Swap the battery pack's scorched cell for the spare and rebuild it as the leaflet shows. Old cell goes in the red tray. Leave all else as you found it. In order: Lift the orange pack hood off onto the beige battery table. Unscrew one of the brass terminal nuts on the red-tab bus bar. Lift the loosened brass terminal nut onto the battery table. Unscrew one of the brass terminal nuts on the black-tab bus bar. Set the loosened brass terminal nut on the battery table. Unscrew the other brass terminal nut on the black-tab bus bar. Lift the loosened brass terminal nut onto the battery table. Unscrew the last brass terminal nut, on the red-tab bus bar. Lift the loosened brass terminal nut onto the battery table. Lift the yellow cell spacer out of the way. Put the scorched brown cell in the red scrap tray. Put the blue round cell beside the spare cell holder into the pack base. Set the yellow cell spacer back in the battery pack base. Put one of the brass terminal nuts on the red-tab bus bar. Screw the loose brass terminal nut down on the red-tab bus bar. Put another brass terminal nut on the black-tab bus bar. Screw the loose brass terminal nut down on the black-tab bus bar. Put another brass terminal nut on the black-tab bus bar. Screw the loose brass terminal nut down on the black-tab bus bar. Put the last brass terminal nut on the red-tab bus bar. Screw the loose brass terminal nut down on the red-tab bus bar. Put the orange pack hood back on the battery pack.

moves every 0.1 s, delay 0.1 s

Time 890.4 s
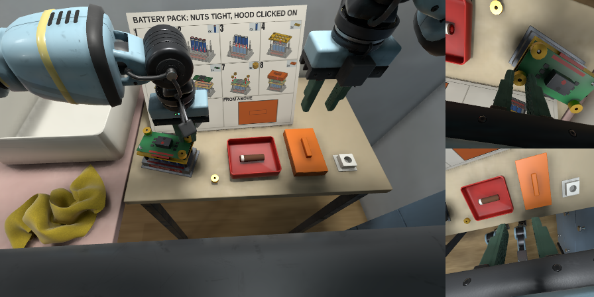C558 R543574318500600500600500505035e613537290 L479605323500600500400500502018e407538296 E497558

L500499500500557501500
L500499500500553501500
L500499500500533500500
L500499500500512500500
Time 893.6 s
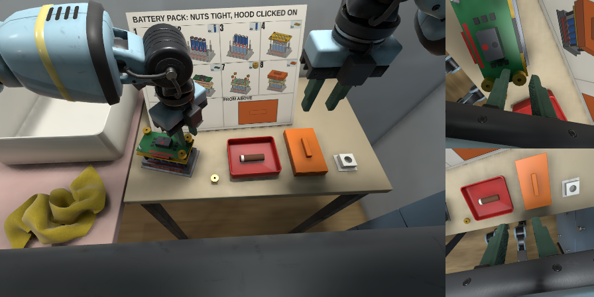C558 R543573318500600500600500505035e613536290 L479605323500600500554500584029e407535296 E497558

L500500500500467499500
L500500500500488500500
hold
hold
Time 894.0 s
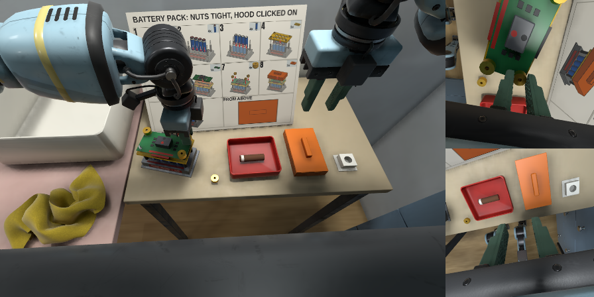C558 R543573318500600500600500505035e613536290 L479605323500600500506500600018e407536296 E497558

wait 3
L500501500
hold
hold
L500501500500522500500e501498500
L500501500500545500500
L500501500500553501500
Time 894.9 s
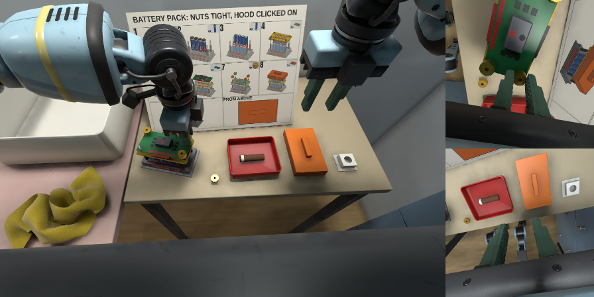C558 R543573318500600500600500505035e613537290 L479605323500600500519500598018e407535296 E497558

L500501500500553501500
L500501500500553501500
L500501500500553500500e500499500
L500501500500553500500
